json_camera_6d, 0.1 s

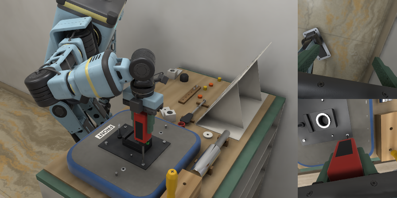R -18 83 936, -1 84 54, 85 29 -44, 42. L -298 209 2102, -3 79 61, 56 -49 67, 110. Base. Camera 1648, 0 -84 -54
{"right": {"position": [-0.018, 0.083, 0.936], "rotation": [0.528, -0.455, 0.717, 0.849, 0.291, -0.441], "gripper": 0.042}, "left": {"position": [-0.298, 0.209, 2.102], "rotation": [-0.828, -0.366, 0.424, 0.559, -0.494, 0.665], "gripper": 0.110}, "base": [0.000, 0.000, 0.000]}

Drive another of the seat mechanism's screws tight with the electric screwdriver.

{"right": {"position": [-0.018, 0.073, 0.931], "rotation": [0.528, -0.455, 0.717, 0.849, 0.290, -0.441], "gripper": 0.032}, "left": {"position": [-0.298, 0.208, 2.102], "rotation": [-0.828, -0.366, 0.424, 0.559, -0.494, 0.666], "gripper": 0.110}, "base": [0.000, 0.000, 0.000]}
